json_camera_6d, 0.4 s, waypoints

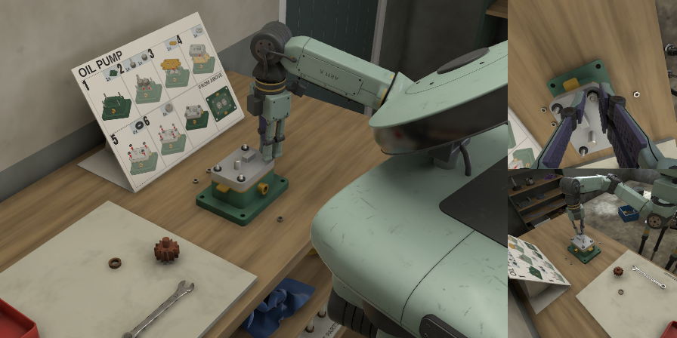R 31 -45 1351, -1 82 57, 52 49 -69, 20. Base. Camera 848, 1 -82 -57
{"arm": {"position": [0.031, -0.045, 1.351], "rotation": [0.852, -0.290, 0.435, 0.523, 0.494, -0.694], "gripper": 0.020}, "base": [0.000, 0.000, 0.000]}

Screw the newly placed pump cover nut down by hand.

{"arm": {"position": [0.031, -0.045, 1.351], "rotation": [0.113, -0.568, 0.815, 0.994, 0.072, -0.088], "gripper": 0.020}, "base": [0.000, 0.000, 0.000]}
